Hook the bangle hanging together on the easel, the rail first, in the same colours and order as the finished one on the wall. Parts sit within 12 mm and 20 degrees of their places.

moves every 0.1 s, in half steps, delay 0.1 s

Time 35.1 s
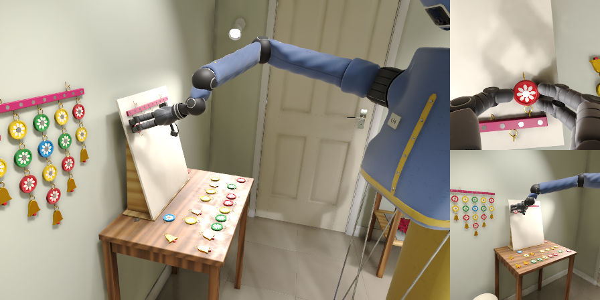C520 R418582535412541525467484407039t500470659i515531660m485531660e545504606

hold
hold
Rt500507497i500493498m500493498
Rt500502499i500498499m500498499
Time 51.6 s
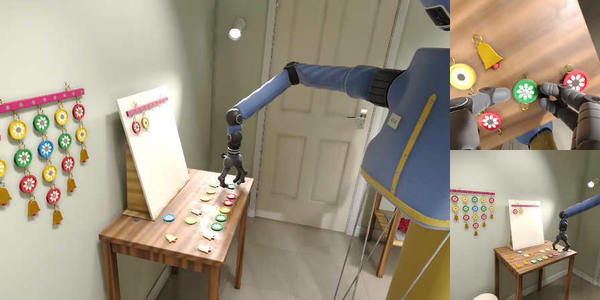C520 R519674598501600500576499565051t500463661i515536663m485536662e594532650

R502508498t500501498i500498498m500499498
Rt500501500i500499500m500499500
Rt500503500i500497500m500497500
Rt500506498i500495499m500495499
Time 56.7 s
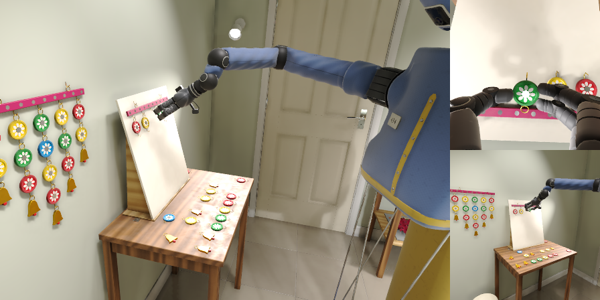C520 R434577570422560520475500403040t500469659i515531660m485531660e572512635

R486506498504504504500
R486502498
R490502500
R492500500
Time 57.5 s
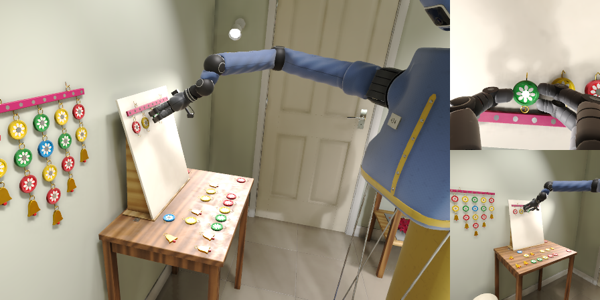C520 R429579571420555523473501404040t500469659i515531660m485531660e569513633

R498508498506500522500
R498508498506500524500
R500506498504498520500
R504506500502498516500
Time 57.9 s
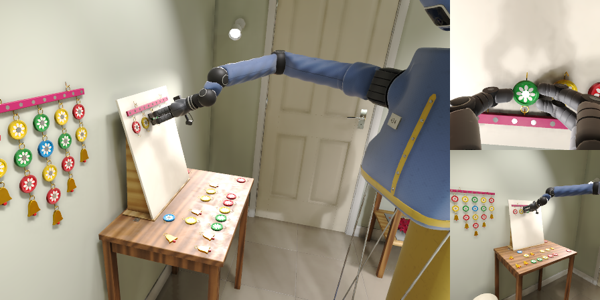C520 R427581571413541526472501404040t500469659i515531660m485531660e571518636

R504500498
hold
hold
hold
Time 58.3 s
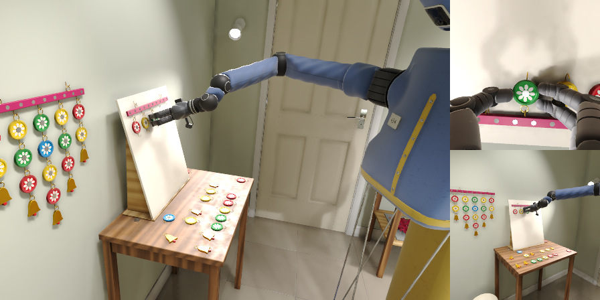C520 R428582571410537526473501404040t500469659i515531660m485531660e573520637

Rt500508496i500494498m500494498
R504498498t500503499i500498500m500498500
Rt500499500i500501500m500501500
R506496496t500497500i500502500m500502500
R516492494t500496500i500504500m500504500
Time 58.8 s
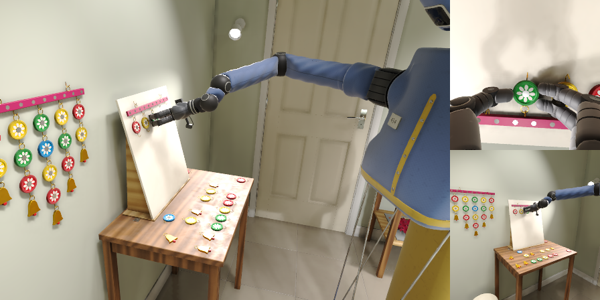C520 R428582571410536525473501404040t500468659i515531660m485531660e574520638

R528490491i500503500m500503500
R542492489500500496500e512494508
R556498487502500490500
R568516485502496478500
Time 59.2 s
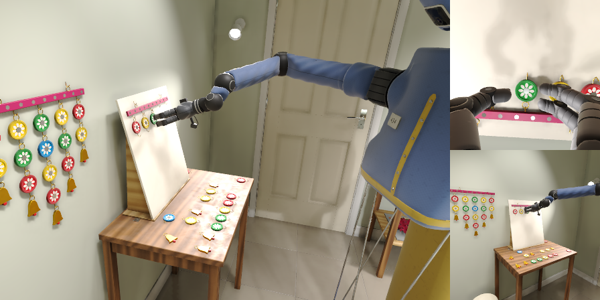C520 R434582569411538525473501404047t500465659i515534661m485534660e576520639

R576538485503494464500
R584562488503492452500e490484492
R588582490503490444500e488484490
R586598492501488440500e490496492
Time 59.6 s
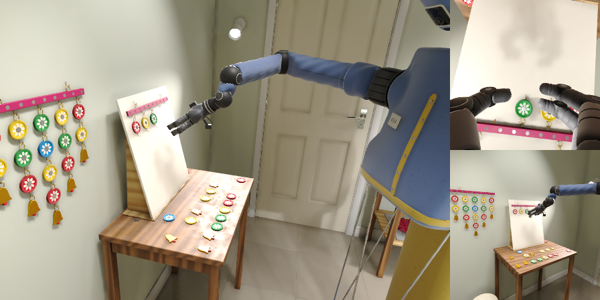C520 R451593567423560521480509402047t500465659i515534661m485534660e576518639

R580604492501486440500e486506490
R574610495499484442500e482514488
R570614495497482444500e482518488
R566618497495482446500e474524482
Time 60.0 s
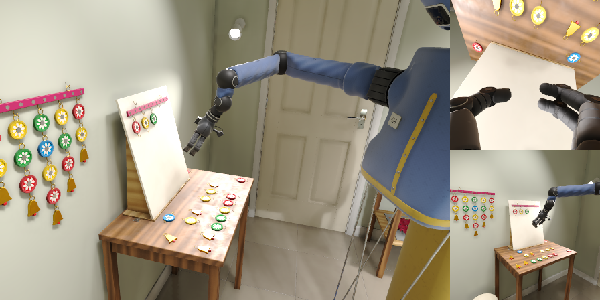C520 R468617565451586513496513401047t500465659i515534661m485534660e574518637

R560618497493482448500e472530481
R554618497493484450500e464536475
R548616499491484456500e463544471
R540606497491486464500e465542473
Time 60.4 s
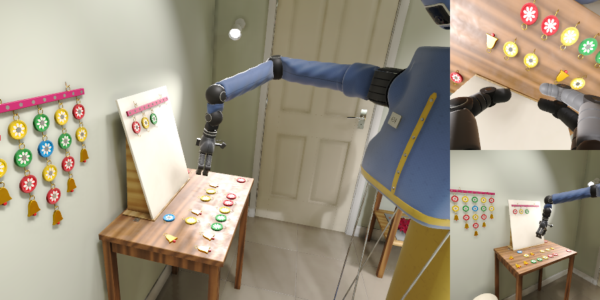C520 R480643565484599504513506401047t500465659i515534661m485534660e568524633

R532592499494490474500e472544477
R518562498e478528482
R514552498500498496500
R508530498
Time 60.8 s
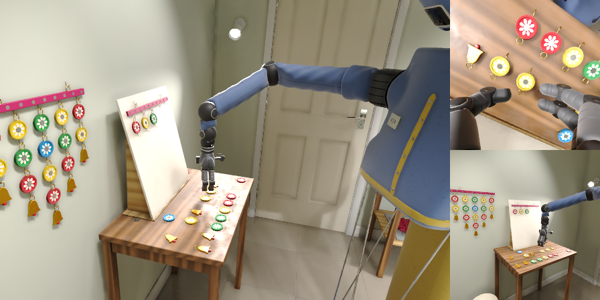C520 R486662565500600500520500402047t500465659i515534661m485534660e562531629

R504518498500500500500
R502506498
R502502498
hold
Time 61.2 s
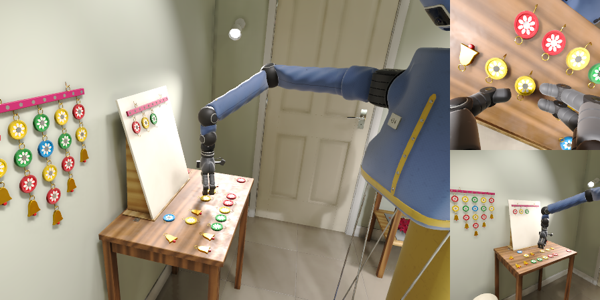C520 R487666565500600500520500402047t500465659i515534661m485534660e561534628

hold
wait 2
R502506500t500498502i500502502m500502502
R500518500
R500530498500502500500
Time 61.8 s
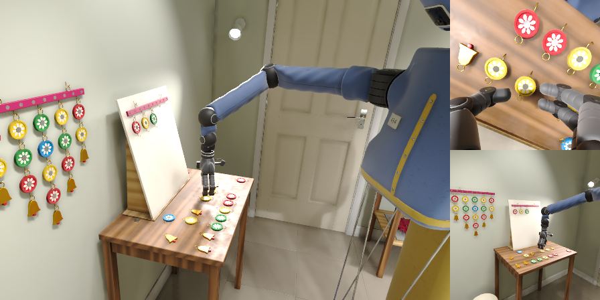C520 R487667565500600500520500402049t500464660i515535662m485535661e561534628

R500534498
R502530498
R502522498t500502498i500498498m500498498
R504514498i500498500m500498500
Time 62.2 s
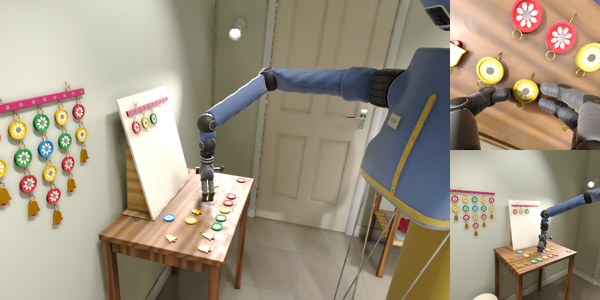C520 R486675565500600500519500402050t500463660i515536662m485536662e560539626

R502508500i500498498m500498498
Rt500501500i500499500m500499500
Rt500503499i500497499m500497499
R502496498t500506498i500496499m500496499
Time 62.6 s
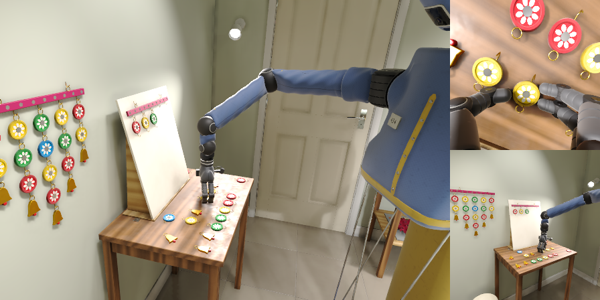C520 R487677565500600500519500402047t500465659i515534661m485534661e560540626

Rt500510497i500492498m500492498
Rt500501501i500495500m500495500
Rt500502500i500497499m500497499
Rt500503499
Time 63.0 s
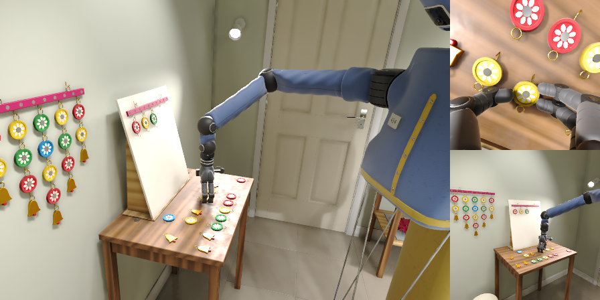C520 R487676565500600500519500402040t500468658i515531661m485531661e560540626

Rt500505499i500497498m500497498
hold
hold
R502496498i500496499m500495499
Rt500505498m500495498
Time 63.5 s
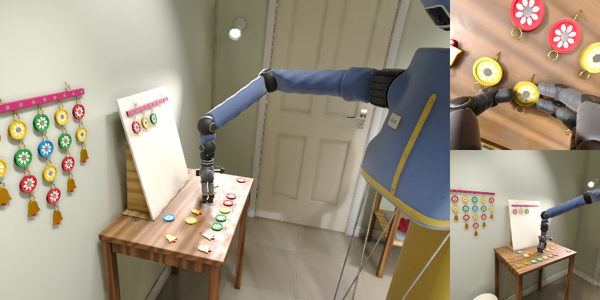C520 R487676565500600500519500402040t500469658i515531660m485531660e560540626

R502494498
R502490498t500506498i500495498m500494498
R502480498
R502464500t500507497i500494498
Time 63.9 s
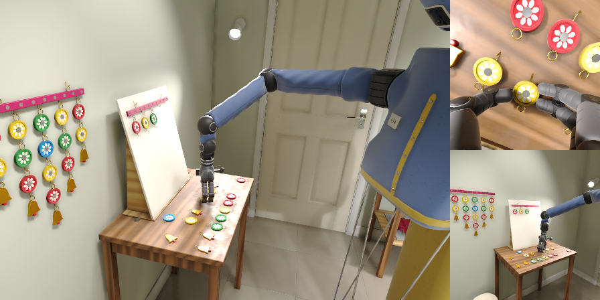C520 R487676565500600500519500402039t500469658i515531660m485531660e560539626

R500438502500500502500t500508497m500493498e508470510
R496410502502500506500
R490384506504502514500t500509496i500493497m500492497
R488370510506504520500t500510496
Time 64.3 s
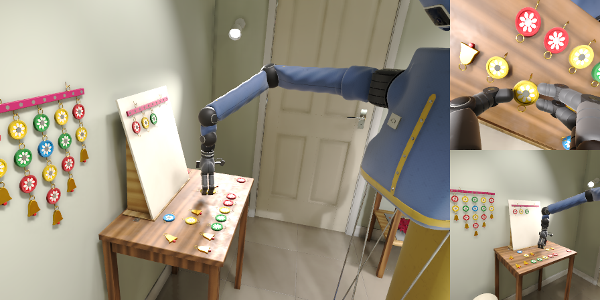C520 R486663565498600500519501402039t500469659i515530660m485531660e562533629

R482362514506504526500e543450533
R478364516507504528500e547454533
R472364517507506532500t500511495i500491497m500491497e549460533
R468368519507506534500e543468527
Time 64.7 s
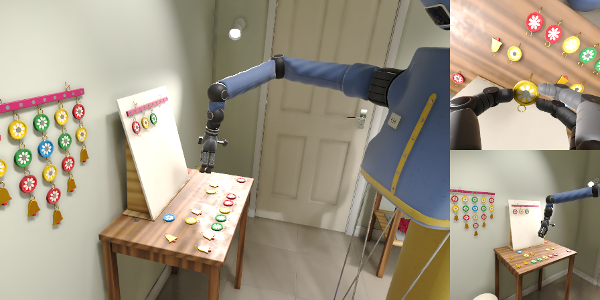C520 R481635569480598505515508401039t500469659i515530660m485531660e572522637

R462366521507506536500e545468527
R458374523507506536500i500492497e540478523
R450376525507506538500e538484521
R442380527507506540500e534490519
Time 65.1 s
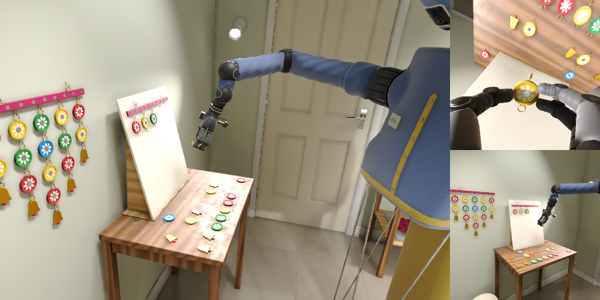C520 R473607574456589511508516402039t500469659i515530660m485531660e582515642

R432388527507504542500e530498517
R423398531507504542500e524498514
R419422532507504536500e516508510
R418448526505504530500e504514504
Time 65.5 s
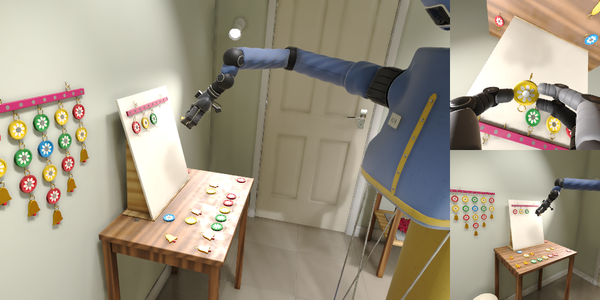C520 R457583581433572517499521402039t500469659i515531660m485531660e588513645

R430476519502502522500e496512500
R448490513502500514500e498512500
R468498507
R484502504
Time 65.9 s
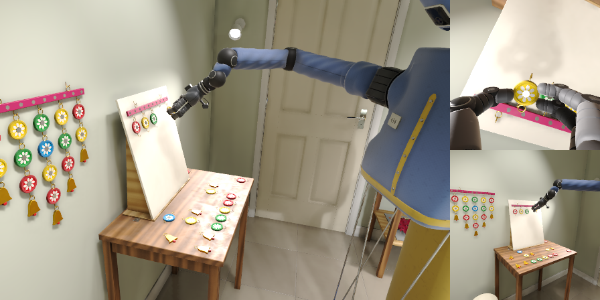C520 R442576586423561520494523403039t500469659i515531660m485531660e586514645

R494502500
R498498498
hold
hold
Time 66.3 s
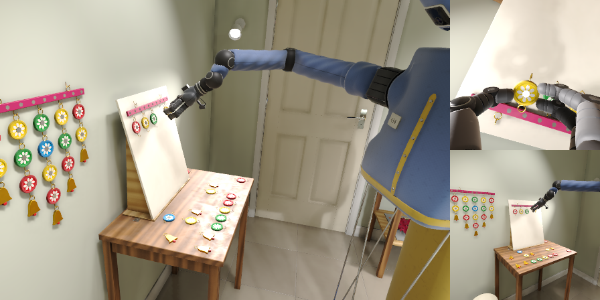C520 R439577587423560520494523403039t500469659i515531660m485531660e586515645

hold
R496498500494504502500
R492498500490506504500
R488498502490506504500
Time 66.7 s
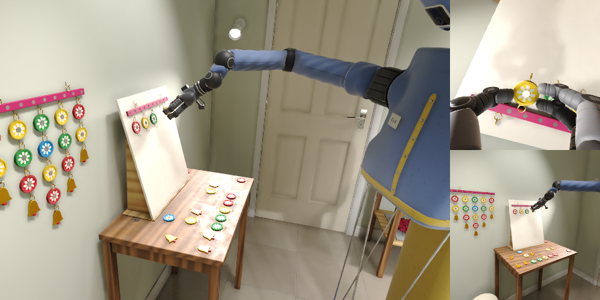C520 R438577587422560519491520402039t500469659i515531660m485531660e586515645

R484500502492506504500
R486500500
R490502500
R494502500500500504500
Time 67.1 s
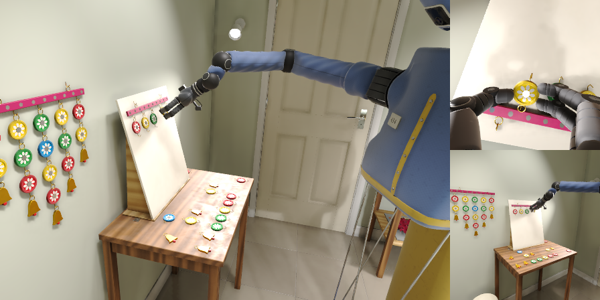C520 R435578588422559519488516402039t500469659i515531660m485531660e584516644

R496502498500500506500
R496504498502500512500
R496506498504498520500
R498508500506498524500
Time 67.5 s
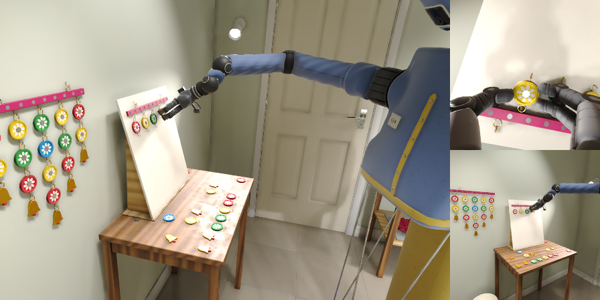C520 R433579588418554520487516402039t500469659i515531660m485531660e585518645

R498508500506500524500
R500508496504500522500
R502506498502500516500t500511494i500493498
R504502498502500510500
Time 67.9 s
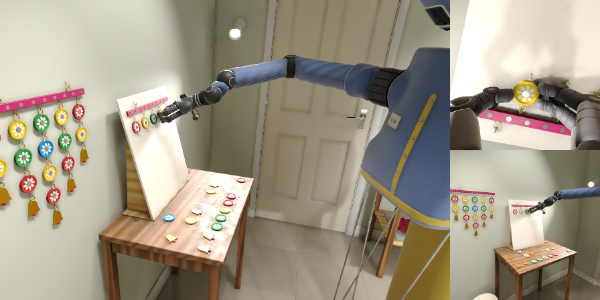C520 R432582589411540522484518403039t500469659i515531660m485531660e589523647

hold
Rt500510495m500491497
R502496498500498500500
Re502492500
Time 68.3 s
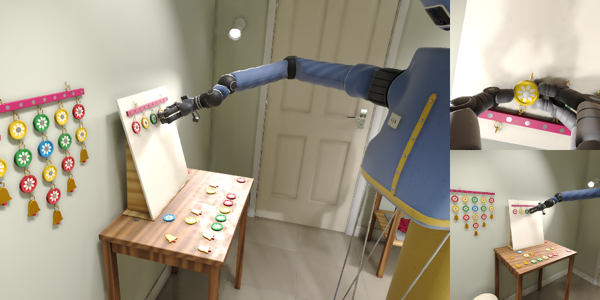C520 R432582589410537522484518403039t500470658i515531661m485531661e590524648

hold
hold
R504498496t500507496i500494498m500493497
R504498496t500503499i500498499m500498499
Rt500499500i500501500m500501500
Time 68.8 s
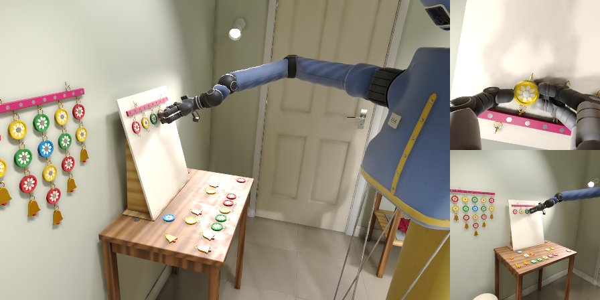C520 R432582589410538522484518403039t500470658i515531661m485531661e590523648

R506496498t500498500i500502500m500502500
R516492496t500496500i500504500m500504500
R528490493t500496500m500503500
R548490491500500498500i500502500
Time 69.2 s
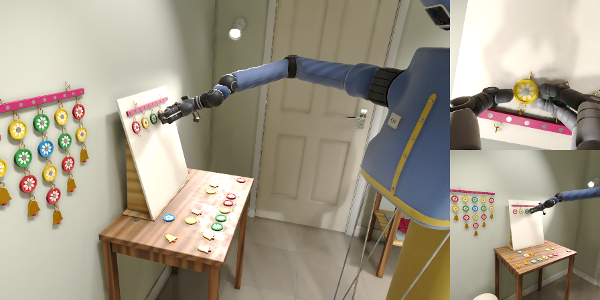C520 R433582589410538522484518403043t500468658i515533661m485533661e591523648

R566494491498502494500t500498500i500500499m500500499
R586506498494502484500t500499501
R602520508490502474500
R614538520487504466500e548492521
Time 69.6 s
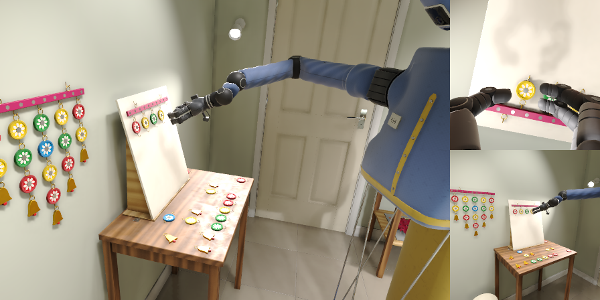C520 R449583588413545521485516402047t500465658i515534660m485534660e601524653

R617550526487504462500
R615560532485504458500
R611568536485506458500
R605572536487506458500
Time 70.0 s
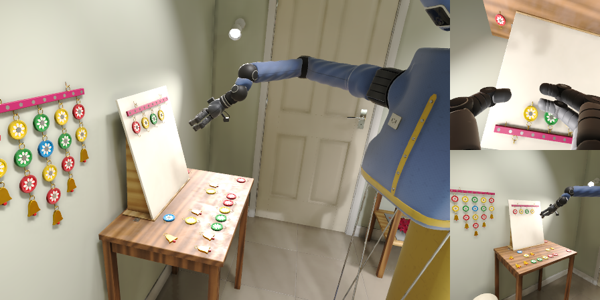C520 R471593592426565517486511401047t500465659i515534660m485534660e610524656

R603578538487506458500
R599580538487506458500
R597582540489506458500
R593584540489506460500
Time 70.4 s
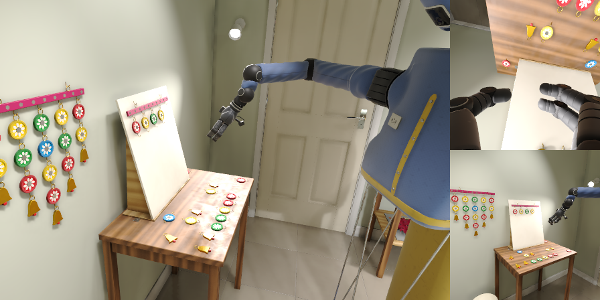C520 R493610601447584512485505401047t500465659i515534660m485534660e619527659

R591590540489508460500
R587594540489508462500e512508504
R583596538489506462500e506506504
R579600537491506464500e498508502
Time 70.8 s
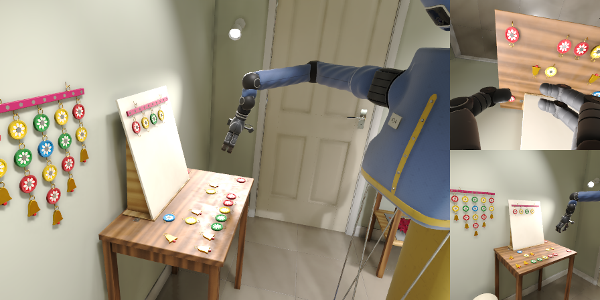C520 R513630609473596507481501402047t500465659i515534660m485534660e624529660

R573602533491506468500e488512498
R559596529494504474500e482510498
R544584521496502482500
R528566511498502490500
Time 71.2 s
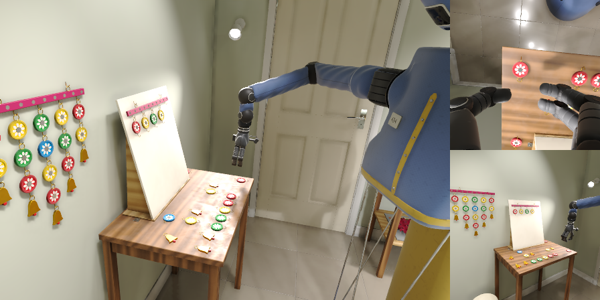C520 R528653616495600500477499403047t500465659i515534660m485534660e623531660

R518550506
R510530502
R506514500
R504506500
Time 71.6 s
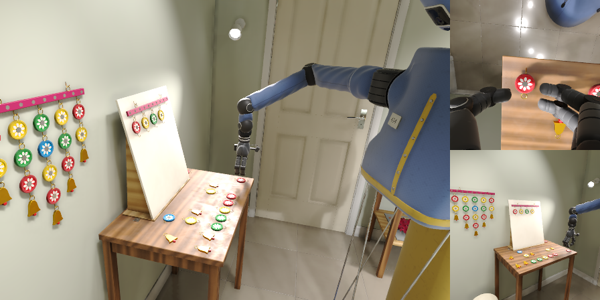C520 R533665618500600499476499403047t500465659i515534660m485534660e621533660

R502502498
hold
hold
hold
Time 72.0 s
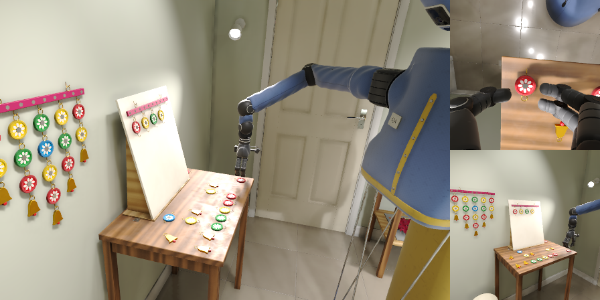C520 R533666619500600500476499403047t500465659i515534660m485534660e621533660

hold
R502506500t500498502i500502503m500502503
R502518500502502500500
R502528500
R502534498500502500500t500499501
R502530498
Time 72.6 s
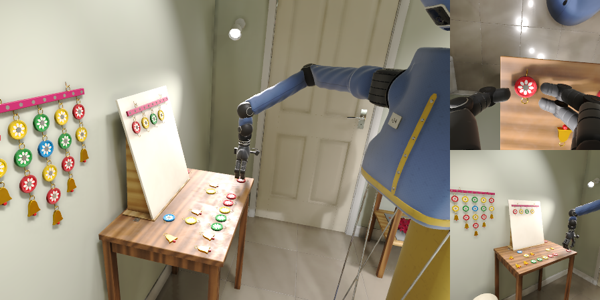C520 R533670619500600500476500403051t500463660i515536663m485537663e619534659

R502522498t500502498i500498497m500497497
R502514498t500503498i500498500m500498500
R502506498t500501498i500498498m500498498
R502500498t500502500i500499500m500499500
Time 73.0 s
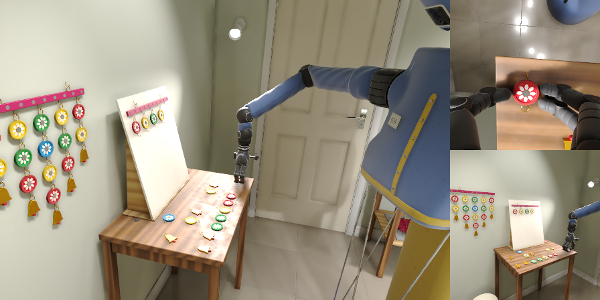C520 R533676619500600500475500403048t500465660i515535661m485535661e617535658

Rt500504499i500497499m500497499
Rt500509497i500493498m500493498
Rt500515493i500487494m500487494
hold
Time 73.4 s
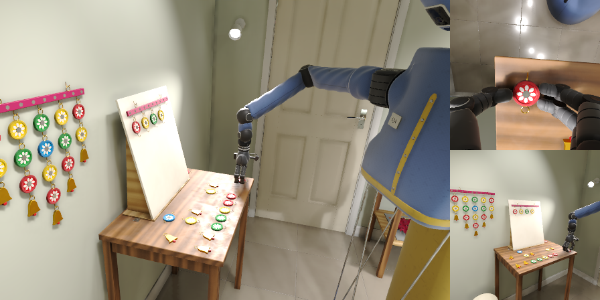C520 R533676619500600500475500403042t500468658i515532661m485532661e617535658

Rt500514495i500487495m500487495
Rm500488496
hold
Rt500513495
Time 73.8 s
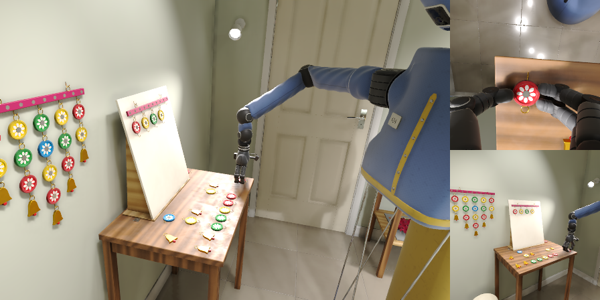C520 R533676619500600500475500403040t500469658i515532660m485531660e617535658

hold
R502496498
R502486498t500512495i500488496m500489496
R500468498i500489496
R496440496
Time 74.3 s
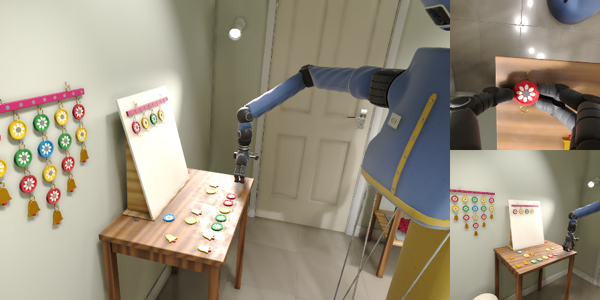C520 R533675619500600500475500403040t500469659i515531660m485530660e617535659

R490414492502500504500t500512495m500491496
R478392488502500510500i500490496m500491497
R468378485504500516500t500511495
R460372481506500520500m500492497
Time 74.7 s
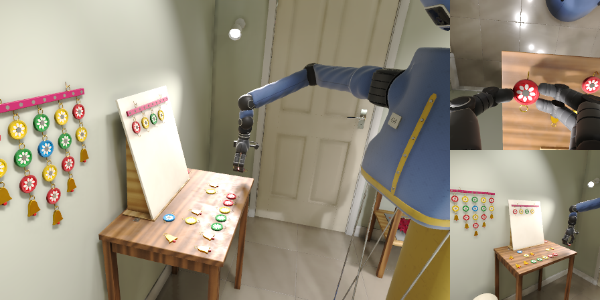C520 R529656617494600501475500403040t500469659i515531660m485530660e623532660

R450374477506500522500i500490497
R442378477506500524500
R438382475506500526500
R431384473507498528500
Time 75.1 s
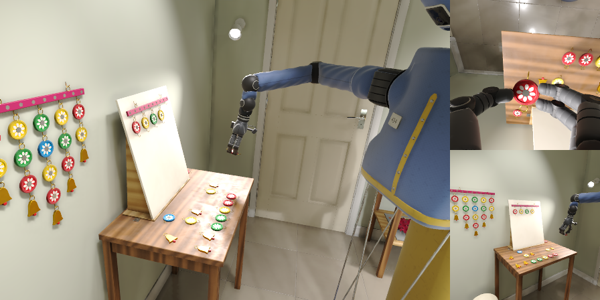C520 R517630613477597506475500403040t500469659i515531660m485530660e627530661

R427388473509498528500
R421390473509500530500i500491496
R417396474509500532500t500510495
R414402476509500532500m500493497
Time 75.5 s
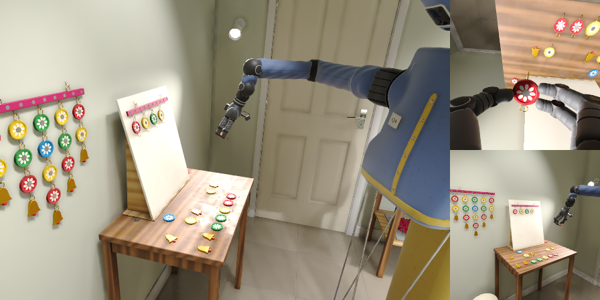C520 R500606609458590511476500403040t500469659i515531660m485530660e624527660

R410406476509500532500
R404414478509498532500e468470489
R398420480509498532500e468466489
R382422486509500534500
